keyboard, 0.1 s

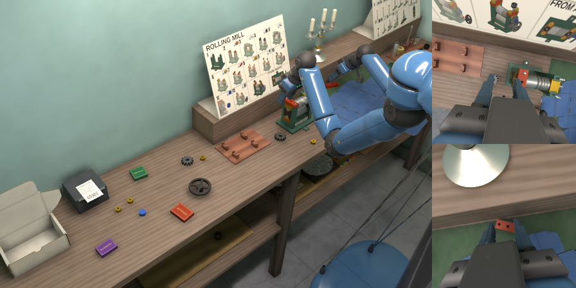R 575 1162 1787, -36 83 43, 77 0 64, 40. L 285 1045 1444, -20 94 28, 77 -2 63, 42. Base. Camera 1224, 1 67 74, 100 -1 0

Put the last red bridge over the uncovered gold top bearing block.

L> a2 s1
